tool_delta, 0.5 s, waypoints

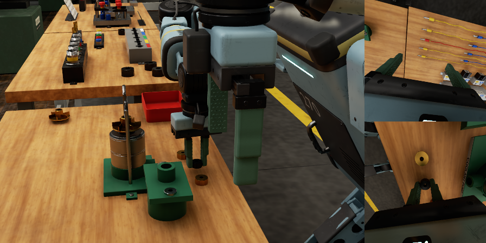R 29 489 982, 1 100 0, -97 0 -26, 24. L 46 189 419, 0 100 0, 13 0 -99, 110. Base. Camera 516, 0 37 93, 100 1 0

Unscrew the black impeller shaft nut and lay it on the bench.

R500500516500500502490 L500500500 B500500500
